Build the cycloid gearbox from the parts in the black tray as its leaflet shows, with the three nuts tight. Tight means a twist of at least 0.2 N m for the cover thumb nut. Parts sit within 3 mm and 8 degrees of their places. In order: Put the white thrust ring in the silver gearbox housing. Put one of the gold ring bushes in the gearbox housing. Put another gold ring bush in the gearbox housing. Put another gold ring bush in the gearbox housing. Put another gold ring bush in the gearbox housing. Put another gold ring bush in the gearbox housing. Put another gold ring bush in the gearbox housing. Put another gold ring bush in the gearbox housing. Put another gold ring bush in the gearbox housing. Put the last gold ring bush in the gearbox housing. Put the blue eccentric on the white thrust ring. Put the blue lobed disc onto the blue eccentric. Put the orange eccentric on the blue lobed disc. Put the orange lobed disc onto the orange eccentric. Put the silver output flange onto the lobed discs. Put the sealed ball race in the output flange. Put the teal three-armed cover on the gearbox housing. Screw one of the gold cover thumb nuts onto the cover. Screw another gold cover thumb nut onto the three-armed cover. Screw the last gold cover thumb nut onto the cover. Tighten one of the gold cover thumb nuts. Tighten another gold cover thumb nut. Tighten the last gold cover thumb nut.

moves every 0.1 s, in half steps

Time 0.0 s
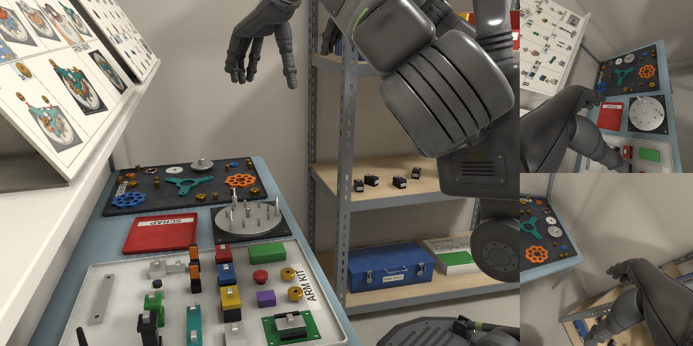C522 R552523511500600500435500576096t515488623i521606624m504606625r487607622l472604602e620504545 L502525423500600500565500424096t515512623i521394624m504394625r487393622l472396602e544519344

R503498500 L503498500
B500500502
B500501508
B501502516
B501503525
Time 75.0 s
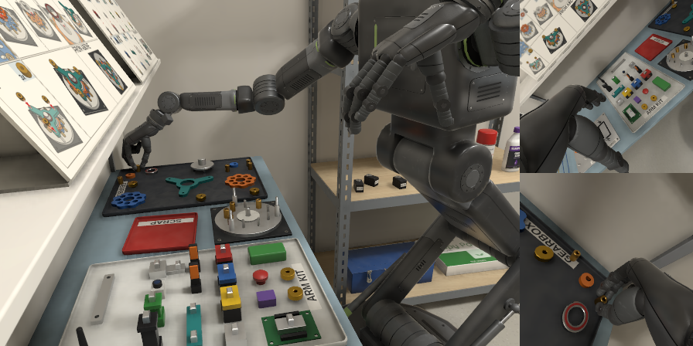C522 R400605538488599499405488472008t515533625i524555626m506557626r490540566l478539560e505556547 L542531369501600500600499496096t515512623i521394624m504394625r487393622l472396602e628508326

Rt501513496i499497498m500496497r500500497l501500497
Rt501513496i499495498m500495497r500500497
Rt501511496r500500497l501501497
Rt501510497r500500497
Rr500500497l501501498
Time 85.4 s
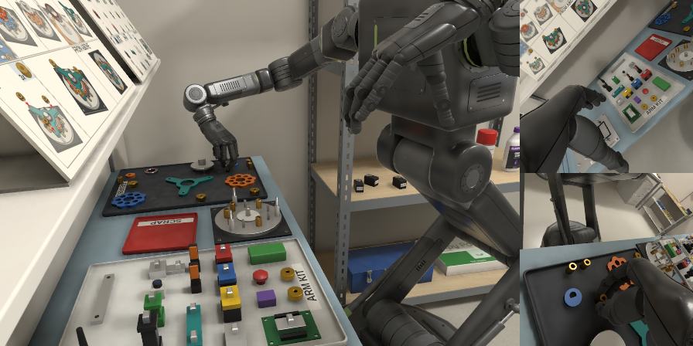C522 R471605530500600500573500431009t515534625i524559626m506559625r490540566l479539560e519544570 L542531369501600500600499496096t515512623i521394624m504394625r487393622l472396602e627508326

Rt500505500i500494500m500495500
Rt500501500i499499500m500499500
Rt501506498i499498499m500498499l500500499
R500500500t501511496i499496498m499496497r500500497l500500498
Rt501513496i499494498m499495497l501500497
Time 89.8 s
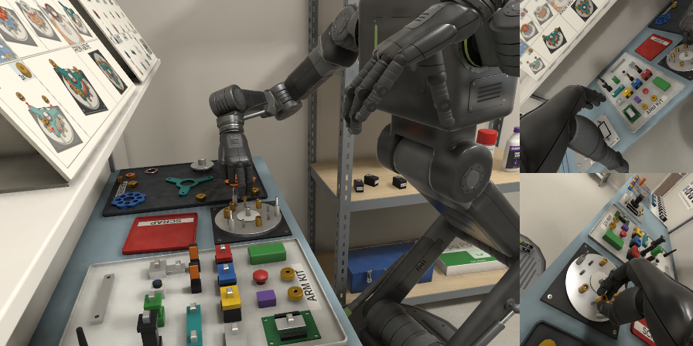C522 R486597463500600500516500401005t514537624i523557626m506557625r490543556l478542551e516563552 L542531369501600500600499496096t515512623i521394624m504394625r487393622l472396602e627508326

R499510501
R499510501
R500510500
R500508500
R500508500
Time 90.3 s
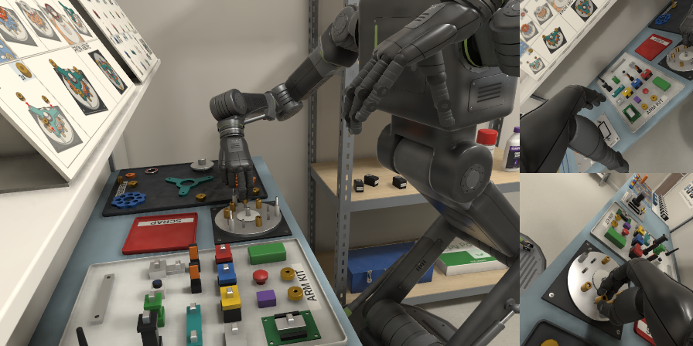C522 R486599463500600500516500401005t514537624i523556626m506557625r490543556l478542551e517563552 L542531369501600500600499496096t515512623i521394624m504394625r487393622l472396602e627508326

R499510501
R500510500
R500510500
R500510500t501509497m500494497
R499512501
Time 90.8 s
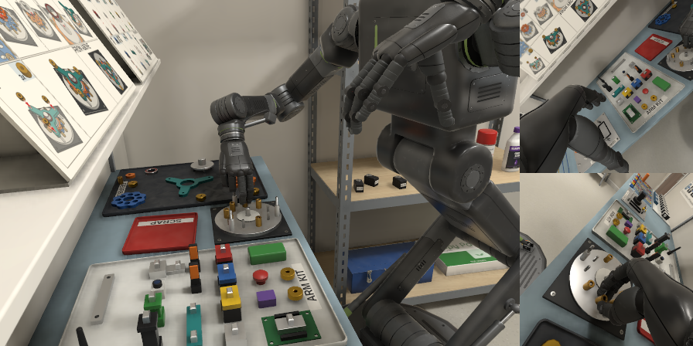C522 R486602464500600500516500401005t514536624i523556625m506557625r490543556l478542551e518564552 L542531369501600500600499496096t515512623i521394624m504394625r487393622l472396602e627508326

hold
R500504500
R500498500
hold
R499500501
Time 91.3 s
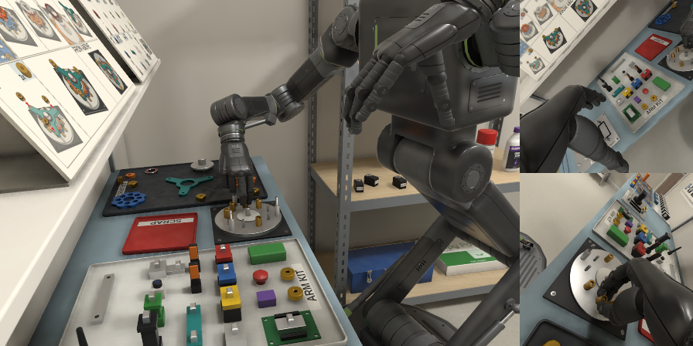C522 R486602463500600500516500401005t514536624i523556625m506556625r490543556l478542551e518564552 L542531369501600500600499496096t515512623i521394624m504394625r487393622l472396602e627508326

hold
hold
hold
Rt501506499i500498499m500498499
R500498500t500501500i500499500m500499500
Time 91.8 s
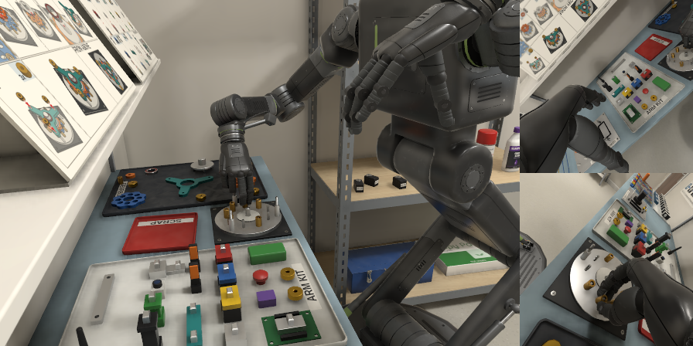C522 R486602464500600500516500401006t514535624i523556625m506557625r490543556l478542551e518564552 L542531369501600500600499496096t515512623i521394624m504394625r487393622l472396602e627508326

R500496500t500499500i500501500m500501500
R497492500t500499500i500502500m500502500
R497480500t500498500i500502500m500502500
R499464501t500498500i500503500m500503500
R500444506t501494500i500508500m500506500r500499502l500499501
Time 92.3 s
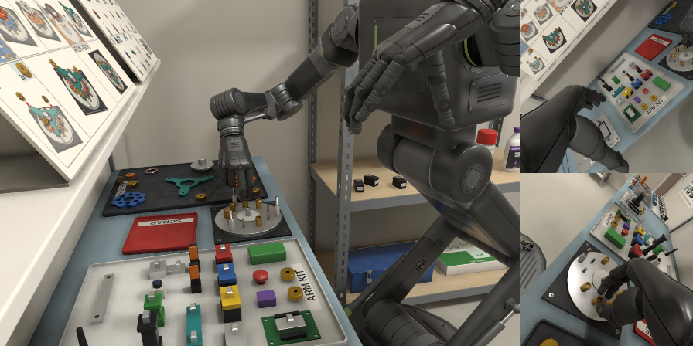C522 R486597464500600500516500401013t514532624i524559625m506560625r490543556l478542551e517563553 L542531369501600500600499496096t515512623i521394624m504394625r487393622l472396602e627508326

R500434517500496500500t501495500m500506500r500498506l501498505
R499452552500488500500r500499505l500498504
R501480585500480500500l501498504
R502500605500472500500m500501500r500500502l501498503
R502510607500468500500r500500502l501499503
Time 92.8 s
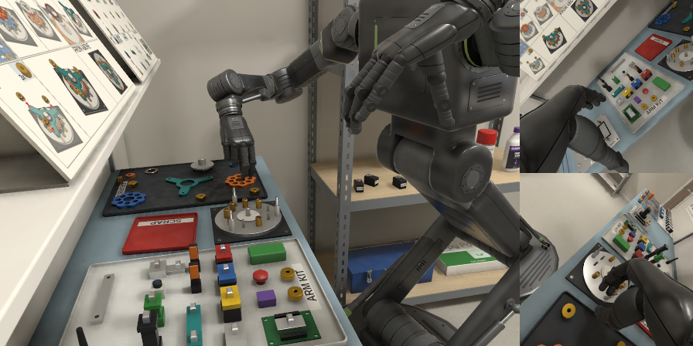C522 R487590478500600500528500404023t514528624i524566625m506566625r490541562l479539556e518552564 L542531369501600500600499496096t515512623i521394624m504394625r487393622l472396602e627508326

R500514606500468500500r500500502
R500516606501470499500r500500502
R500516606501470499500l500500501
R502518607501470499500r500499502
R502516607500470500500l500501501
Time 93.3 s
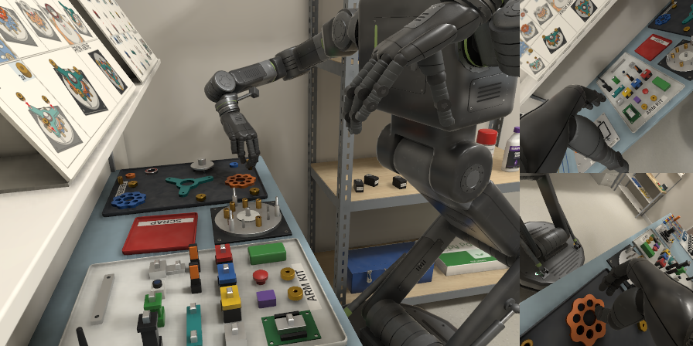C522 R487594505500600500553500415023t514528624i524566625m506566625r490541565l479538559e526537577 L542531369501600500600499496096t515512623i521394624m504394625r487393622l472396602e628508326

R500516606500470500500
R500516603500470500500
R502518599501472499500e504454513
R501518574503480500500e504474507
R502520549503486500500
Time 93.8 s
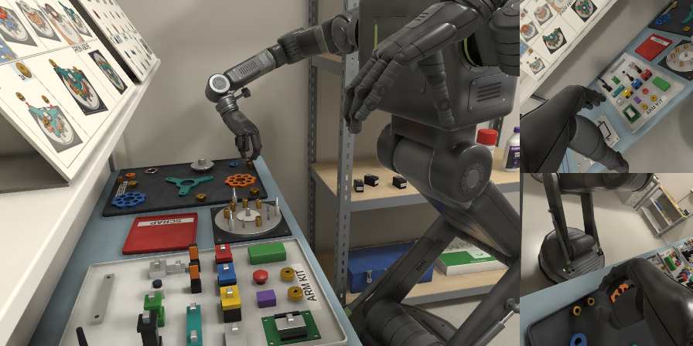C522 R488599531500600500572500430023t514528624i524566625m506566625r490540566l479539559e528524581 L542531369501600500600499496096t515512623i521394624m504394625r487393622l472396602e628508326

R500514523
hold
hold
R500498497500500500500
hold
hold
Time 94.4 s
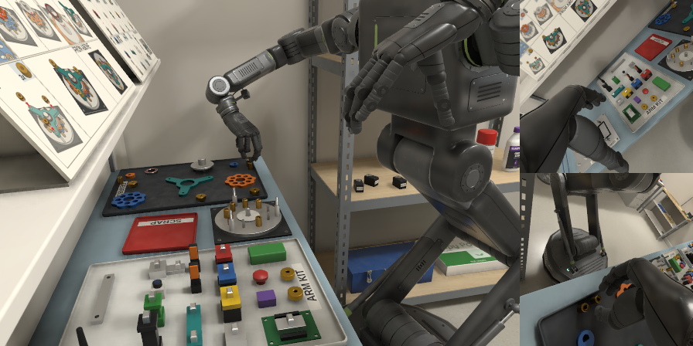C522 R488600533500600500573500432023t514528624i524566625m506566625r490540566l479539559e529524581 L542531369501600500600499496096t515512623i521394624m504394625r487393622l472396602e628508326

R501510499
R503520497
R501524496
R499518496
R499510499
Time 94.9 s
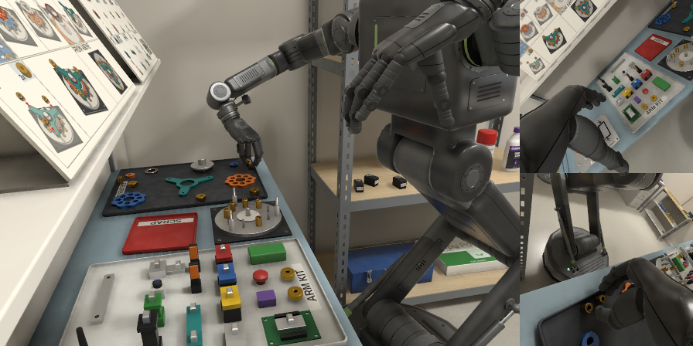C522 R488604533500600500573500432023t514528624i524566625m506566625r490540566l479539559e529529581 L542531369501600500600499496096t515512623i521394624m504394625r487393622l472396602e628508326

R499504499
hold
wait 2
Rt501505500i500495500m500496500
hold
Rt500505500i500494500m500495500
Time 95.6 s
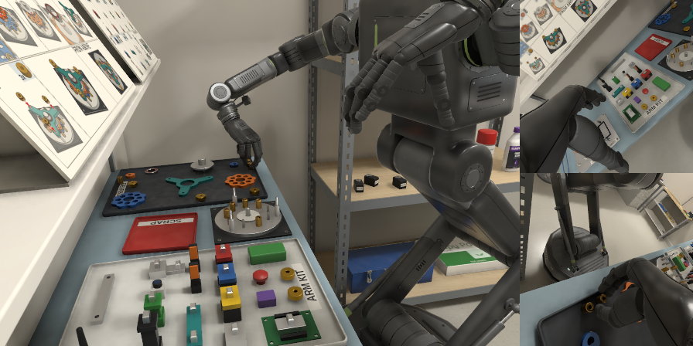C522 R488605533500600500573500432017t515531624i524562626m506563625r490540566l479539559e529530581 L542531369501600500600499496096t515512623i521394624m504394625r487393622l472396602e628508326

Rt500505500i500494500m500495500
Rt500504500i500494500m500495500
Rt500505500i500494500m500495500
Rt500499500i500499500m500495500
Rt500504498i499497498m500499499
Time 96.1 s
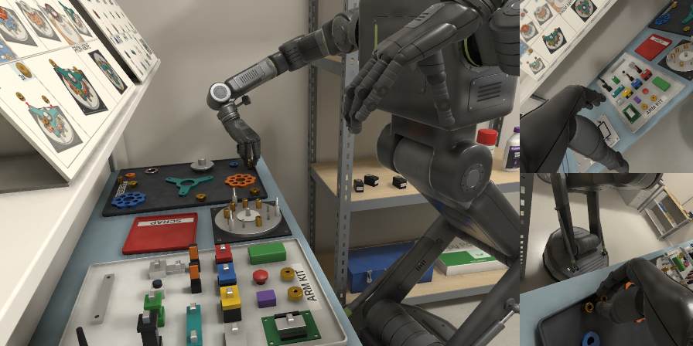C522 R488605533500600500573500432007t515535625i524556626m506557626r490540566l479539559e529530581 L542531369501600500600499496096t515512623i521394624m504394625r487393622l472396602e628508326

Rt501510497i499496498m500498498r500500498l500500498
Rt501511497r500500497
Rt501509498l501500497
Ri499495498m500496498r500500497
Rr500500497l501501498
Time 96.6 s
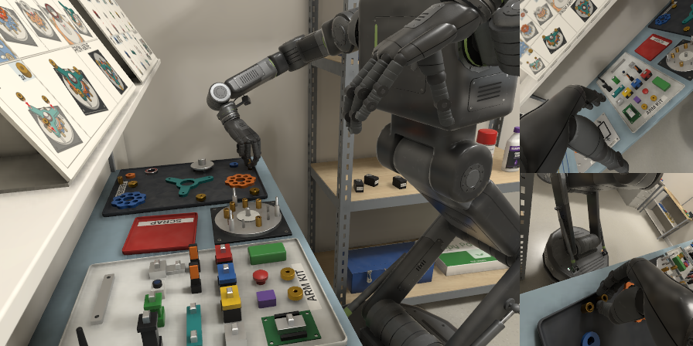C522 R488605533500600500573500432006t515536624i524556625m506558625r490540563l479539556e529530581 L542531369501600500600499496096t515512623i521394624m504394625r487393622l472396602e628508326

Rr500500497l500500498
R500488500t501508497i499496499r500500497l500500498
R500468500t502509497l500500498
R498452482500502500500r500501497l500501498
R499448452501508499500i498495498m499495498l500501498
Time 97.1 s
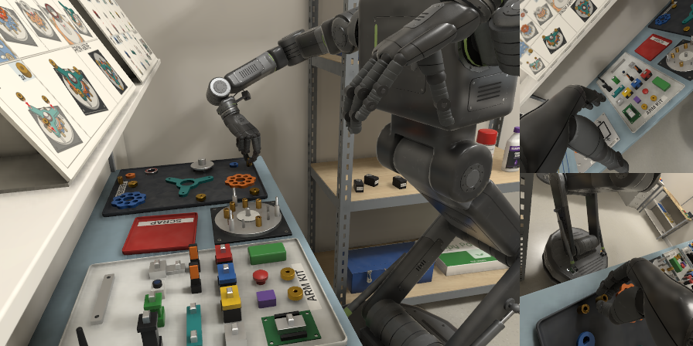C522 R488600532499600500573500431005t515536624i524556626m506558625r491540558l479540553e529525581 L542531369501600500600499496096t515512623i521394624m504394625r487393622l472396602e628508326

R497456422500512497500t501509497
R497468400499516499500r499501499l500501499
R495478390500518500500
R495482387500518500500t501510497i499494498r499501499
R495482387500518500500r500502499
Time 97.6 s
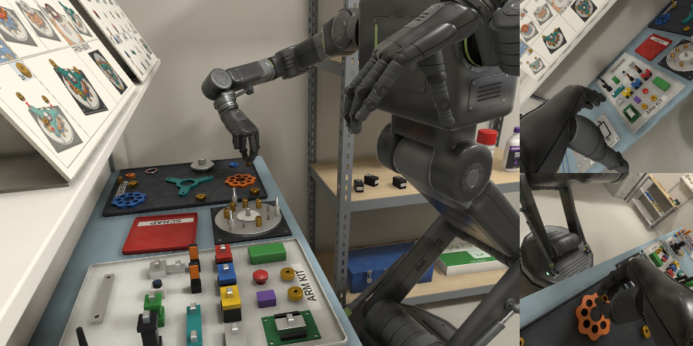C522 R488592508500600501563500422005t515536624i523556625m506557625r490542556l478542551e525538575 L542531369501600500600499496096t515512623i521394624m504394625r487393622l472396602e628508326

R497482388499518501500
R498482387499518501500
R497482388499518499500
R497482388499518499500
R495486387499518501500
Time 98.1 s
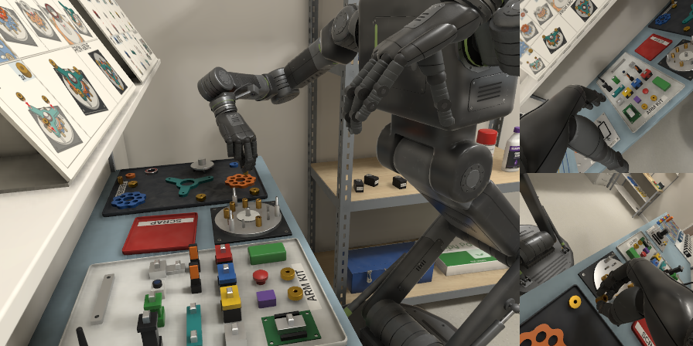C522 R487588482501600500551500414005t515536624i524555625m506557625r490543556l478542551e514554559 L542531369501600500600499496096t515512623i521394624m504394625r487393622l472396602e628508326

R497490388499518501500
R497494388500518500500
R497496388500518500500
R498496387499518501500
R497508400499516501500
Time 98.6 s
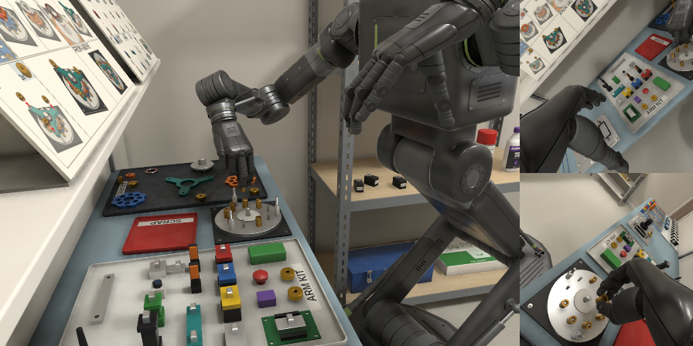C522 R486587451501600501536501407005t515536624i524555625m506557625r490543556l478542551e505563537 L542531369501600500600499496096t515512623i521394624m504394625r487393622l472396602e627508326

R499526418499514501500
R499542449499510501500
R500550477
R500540497
R500522506
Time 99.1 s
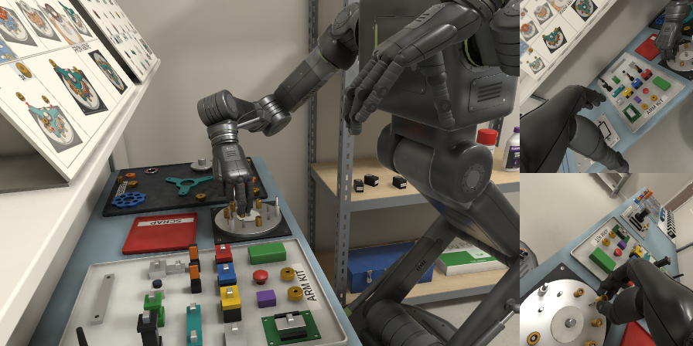C522 R486596438500600501529500404005t515536624i524555625m506557625r490543556l478542551e506568528 L542531369501600500600499496096t515512623i521394624m504394625r487393622l472396602e628508326

hold
hold
hold
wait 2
R499500504
R499504504
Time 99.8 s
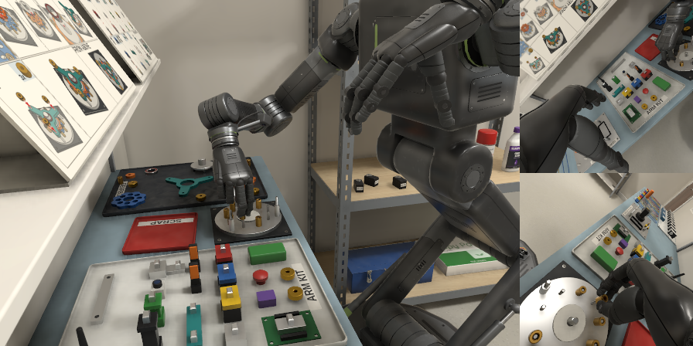C522 R486597439500600500529500404005t515536624i524555625m506557625r490543556l478542551e506568529 L542531369501600500600499496096t515512623i521394624m504394625r487393622l472396602e628508326

R500508503
R501510501
R501510501
R499510501
R499510501t500510497
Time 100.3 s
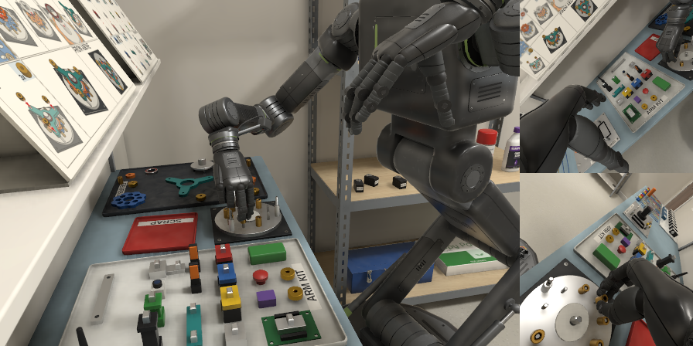C522 R486600439500600500529500404005t515536624i524555625m506557625r490543556l478542551e507569529 L542531369501600500600499496096t515512623i521394624m504394625r487393622l472396602e628508326

R499510501
R500510500
R500510500
R499510501
R499510501
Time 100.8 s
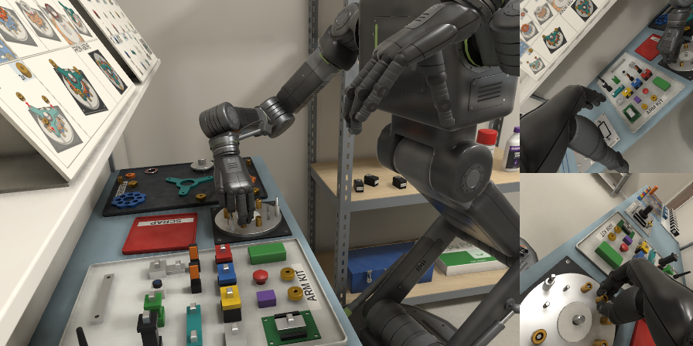C522 R486602439500600500529500404005t514536624i524555625m506557625r490543556l478542551e508569529 L542531369501600500600499496096t515512623i521394624m504394625r487393622l472396602e628508326

R500510500
hold
R499498501
hold
hold
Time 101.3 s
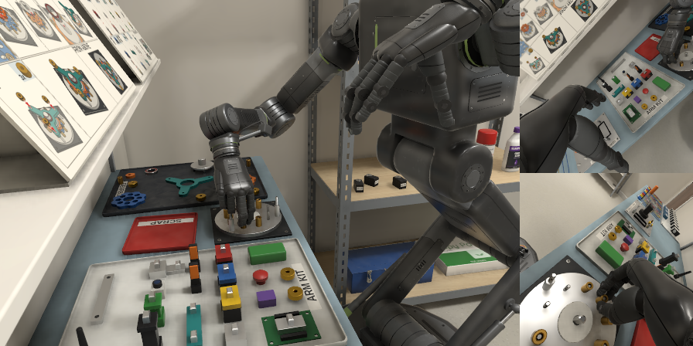C522 R486603439500600500529500404005t514536624i524555625m506557625r490543556l478542551e508570529 L542531369501600500600499496096t515512623i521394624m504394625r487393622l472396602e628508326

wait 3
Rt501508498i499497499
R499498499t500503499i500499499m500499499
R500496500t500499500i500501500m500501500
R499490501t500499500i500501500m500502500
R499478501t500499500i500502500m500502500
R499462501t500498500i500502500m500503500
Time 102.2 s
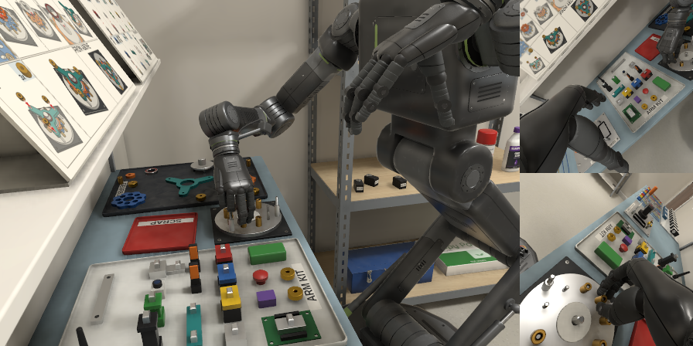C522 R486601439500600500529500404009t514534625i524557625m506559625r490543556l478542551e507569529 L542531369501600500600499496096t515512623i521394624m504394625r487393622l472396602e628508326

R494442506500504500500t500495500i500507500m500506500r500499501l500499501
R486432512500508500500t500494500i500508500r500499502l500498504
R472450523500520500500t501496500m501504501r500498506l500499503
R458476535499532501500i500503500r500499504l501499505
R450496543497538503500r500497504
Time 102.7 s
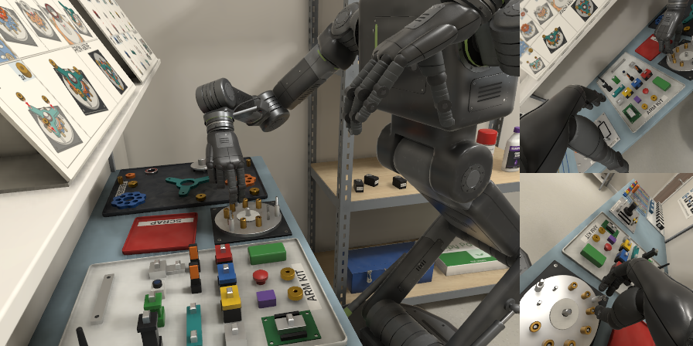C522 R481589443499600500516500401022t515528625i524565625m506566625r490541561l478540555e505565533 L542531369501600500600499496096t515512623i521394624m504394625r487393622l472396602e628508326

R448502545497540503500r500498503l501499504
R448504545496540501500r500499503l500500502
R448504545496540501500l500500502
R450504543496540501500r500501502
R448504542496540501500
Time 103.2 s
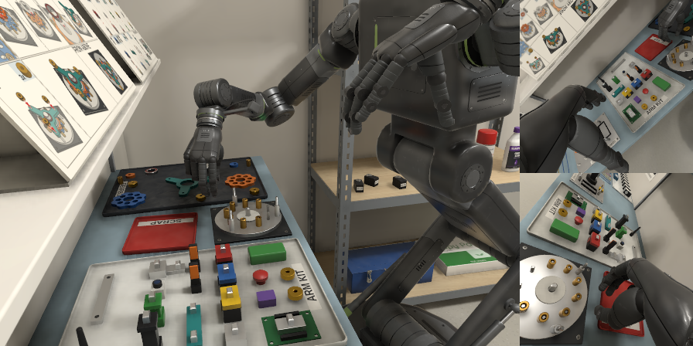C522 R468590454497600497481497402023t515528625i524566625m507566626r490540565l479539560e510564542 L542531369501600500600499496096t515512623i521394624m504394625r487393622l472396602e628508326

R447506543496540501500
R448506545496540501500
R448506545494540503500
R447506543494540503500
R447506543496540501500
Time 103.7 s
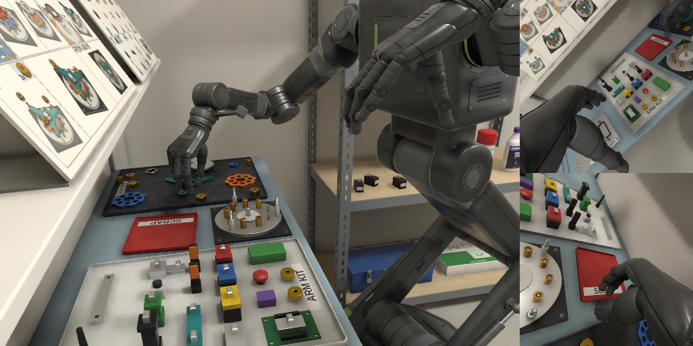C522 R454591465494600494448492415023t515528625i524566625m507566626r490540566l479539560e514564548 L542531369501600500600499496096t515512623i521394624m504394625r487393622l472396602e628508326

R450506543496540501500
R450506543494540500500
R447506543494540500500
R448506542496540501500
R448504542496540501500
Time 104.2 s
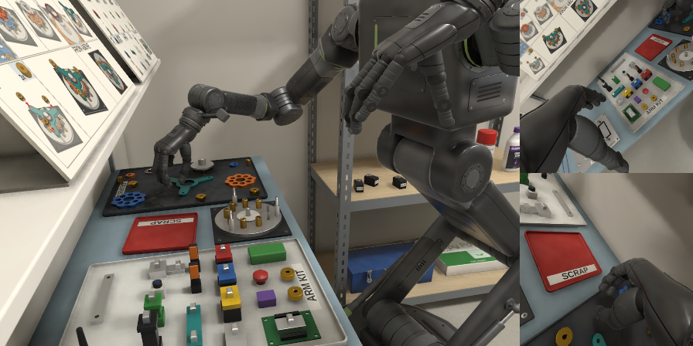C522 R441593475492599492422488438023t515528625i524566625m507566626r490540566l479539560e517566549 L542531369501600500600499496096t515512623i521394624m504394625r487393622l472396602e628508326

R448504542496540501500e507518484
R447504543496540501500
R450506543496540501500
R447506543496540501500
R448506542497540503500
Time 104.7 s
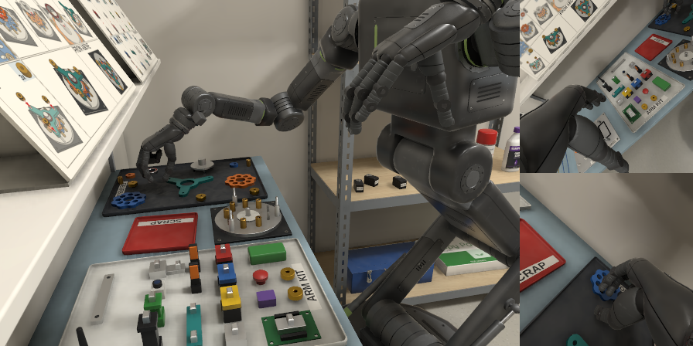C522 R429594485488599491407486466023t515528625i524566625m507566626r490540566l479539560e517569544 L542531369501600500600499496096t515512623i521394624m504394625r487393622l472396602e627508326

R448506542496540504500
R448504542494540503500
R448506542496540501500
R448504542496540501500
R448506542496540501500
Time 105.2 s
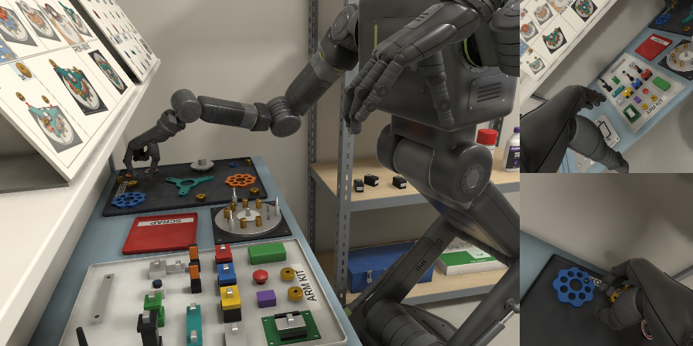C522 R415596497483598492401484505023t515528625i524566625m507566626r490540566l479539560e514571537 L542531369501600500600499496096t515512623i521394624m504394625r487393622l472396602e627508326

R448504542496540501500
R448504542496540501500
R450504540496540501500
R450506540496540501500
R451506542496540501500
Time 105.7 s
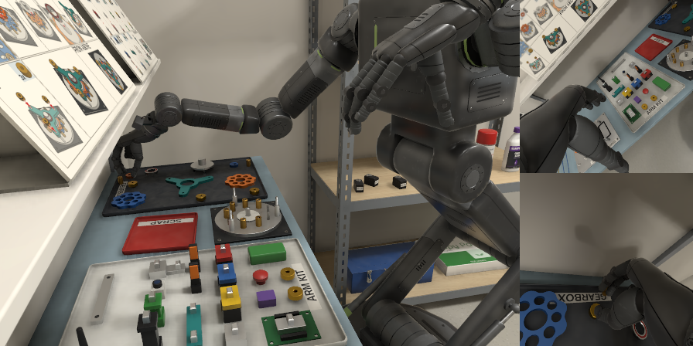C522 R401598507480598494409484539023t515528625i524566625m507566626r490540566l479539560e507569527 L542531369501600500600499496096t515512623i521394624m504394625r487393622l472396602e627508326

R453506540496538501500
R461510532499530501500
R476514519499520501500
R489510509
hold
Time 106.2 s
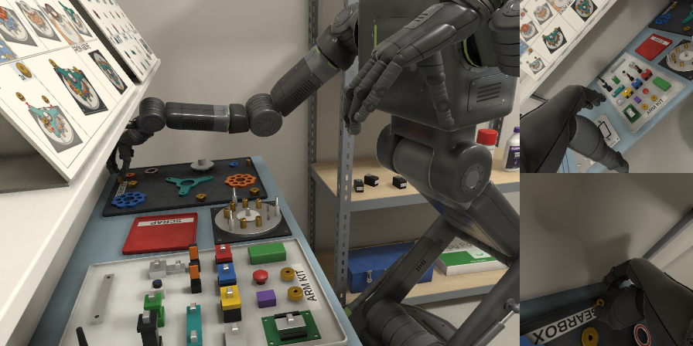C522 R393601514479598496420485559023t515528625i524566625m507566626r490540566l479539560e500565520 L542531369501600500600499496096t515512623i521394624m504394625r487393622l472396602e627508326

hold
hold
hold
R501498501
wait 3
R503514500t500503499m500498499
R503528500t500507498i499497499m500496498r500500499l500500499
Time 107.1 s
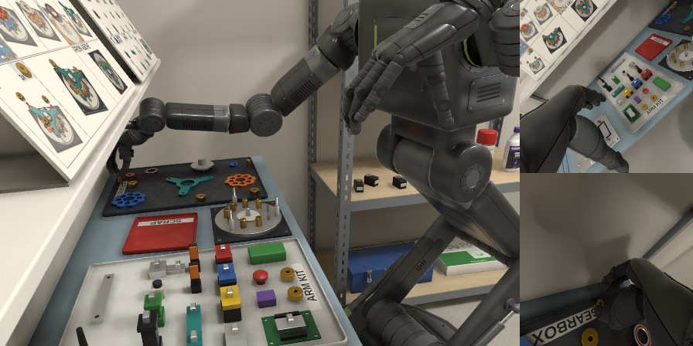C522 R393601514478598496420485559022t515528624i524566625m507565625r490540566l479539560e500565520 L542531369501600500600499496096t515512623i521394624m504394625r487393622l472396602e627508326

R503524500t500502500i500499500m500499500r500500501
Rt500504500i500498500m500499500r500500499
R501500499t501506498i500497499m500497499r500500497l501500497
Rt500497500i500500501m500501500r500500501l500500501
Ri500501501m500502501r500500502
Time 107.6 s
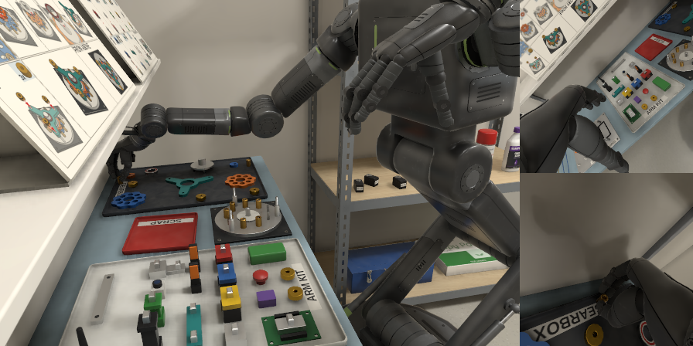C522 R393605514478598496420485559012t516535623i523562625m507562624r490540564l479539558e501566520 L542531369501600500600499496096t515512623i521394624m504394625r487393622l472396602e627508326

Rl500500502
Rt500498501
Rt500504501i500494500m500495500
hold
Rt500505500i500494500m500495500
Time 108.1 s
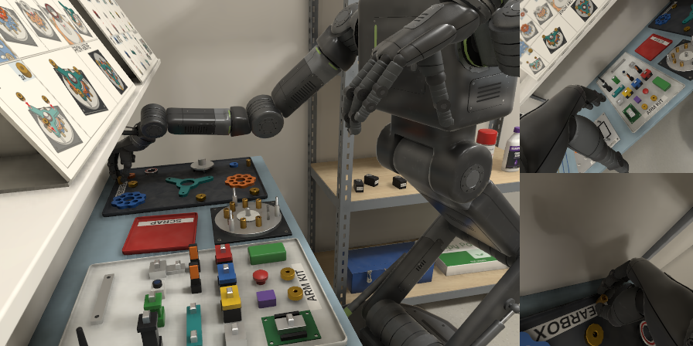C522 R393605514478598496420485559011t515533625i524559626m507560625r490540566l479539560e501566520 L542531369501600500600499496096t515512623i521394624m504394625r487393622l472396602e627508326

Rt500505500i500494500m500495500
Rt500505500i500494500m500495500
Rt500502499i500496499m500499499
Rt500506497i499497498m499498498r500500499l500500499
Rt501511496i499496498m499496497r500500497l501500497
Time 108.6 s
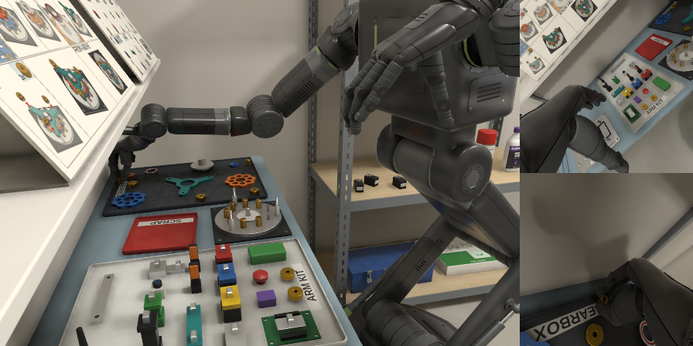C522 R393605514478598496420485559007t515534625i524554626m506558625r490540566l479539560e501566520 L542531369501600500600499496096t515512623i521394624m504394625r487393622l472396602e627508326

Rt501513496i499496498m500494498
Rr500500497l501501497
Rt501511497i498495498r500500497
Rt501510497m499493497r500500497l500500498
Rr500500497l500500498
